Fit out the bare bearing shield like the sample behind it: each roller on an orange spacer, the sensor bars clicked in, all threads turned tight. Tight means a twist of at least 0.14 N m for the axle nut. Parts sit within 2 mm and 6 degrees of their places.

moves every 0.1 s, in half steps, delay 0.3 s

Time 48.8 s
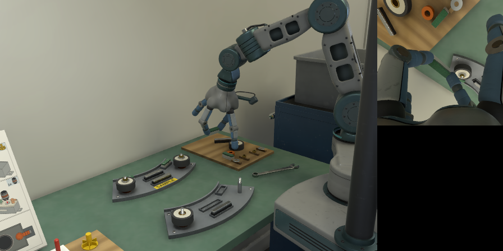C520 R514611551476594524422497437038t500472657i599500655m500529657r401500655e589519510

R460490378485512508500
R460496380485512508500
R460502380485510506500e477506480
R459506379485510506500
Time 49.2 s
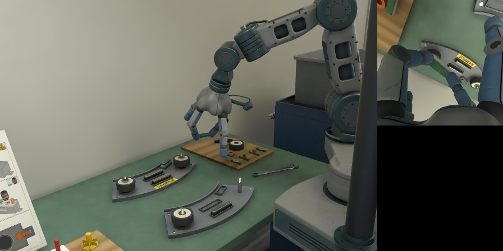C520 R506608525473594518417487445038t500472657i598500656m500529657r402500656e589518505

R460512380484512505500
R458520381482510499500
R461528392482510490500
R468532408485510478500
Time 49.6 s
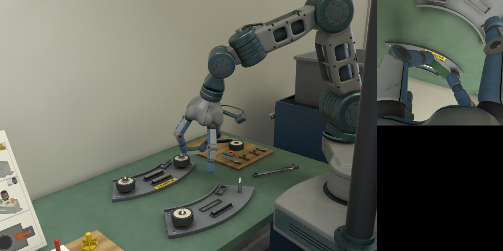C520 R497609500470595511414478454038t500472657i598500656m500529657r402500656e582519501

R474538431487508466500
R480544457490504460500
R486556479493500467500
R495568493
